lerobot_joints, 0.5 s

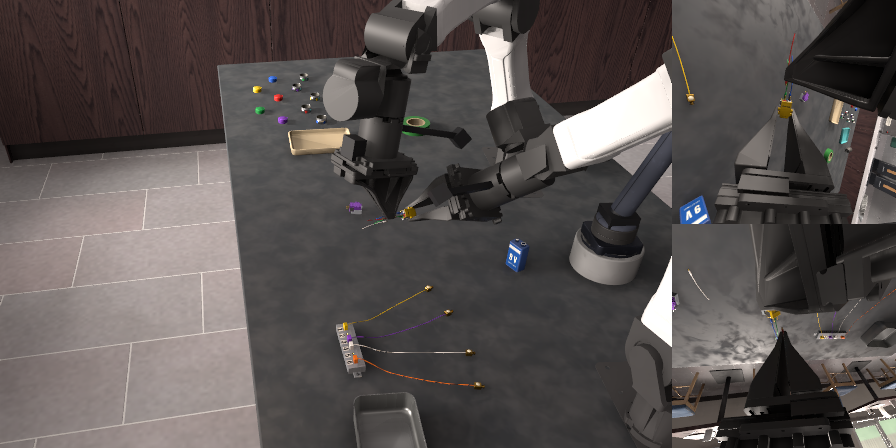R joints 44 27 74 65 88 17, 339 -3 107, 14 20 -97, -47 88 11, 2. L joints 70 1 134 2 115 -96, 300 -24 90, 62 -43 -66, 18 -74 65, 16. Camera 459 740 599, -5 -82 -57, -100 5 1
{"right_j1.pos": 43.9, "right_j2.pos": 26.5, "right_j3.pos": 74.5, "right_j4.pos": 65.2, "right_j5.pos": 87.6, "right_j6.pos": 16.8, "right_grip.pos": 2, "left_j1.pos": 69.7, "left_j2.pos": 1.0, "left_j3.pos": 133.6, "left_j4.pos": 2.4, "left_j5.pos": 115.5, "left_j6.pos": -95.9, "left_grip.pos": 21}

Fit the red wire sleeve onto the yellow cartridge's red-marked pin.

{"right_j1.pos": 44.0, "right_j2.pos": 25.3, "right_j3.pos": 76.4, "right_j4.pos": 64.6, "right_j5.pos": 87.6, "right_j6.pos": 16.8, "right_grip.pos": 0, "left_j1.pos": 69.7, "left_j2.pos": 1.0, "left_j3.pos": 133.6, "left_j4.pos": 2.4, "left_j5.pos": 115.5, "left_j6.pos": -95.9, "left_grip.pos": 17}
